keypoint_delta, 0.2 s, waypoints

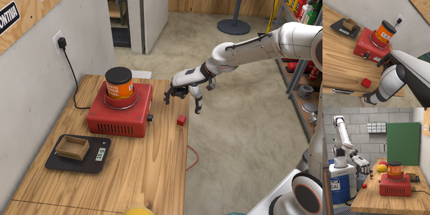R 92 720 800, -2 100 0, -91 -1 41, 78, tips 21 -1 176, 21 134 178, 9 62 105, -14 57 94, -30 55 84. Camera 1705, 0 68 74, 100 -1 0

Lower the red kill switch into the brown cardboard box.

R502505500497500503505500500t500500500i500500500m500500500r500500499l500500499
